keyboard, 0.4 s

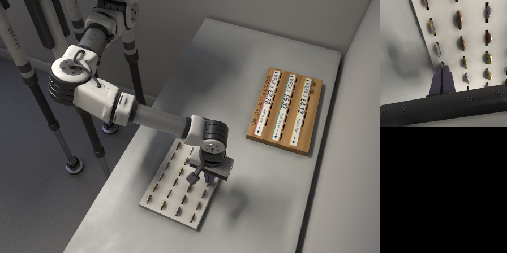R 59 939 490, 0 100 1, -91 0 41, 2. Base. Camera 978, 0 81 59, 100 0 0

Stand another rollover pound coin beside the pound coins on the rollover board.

> d31 r40 w27 x2
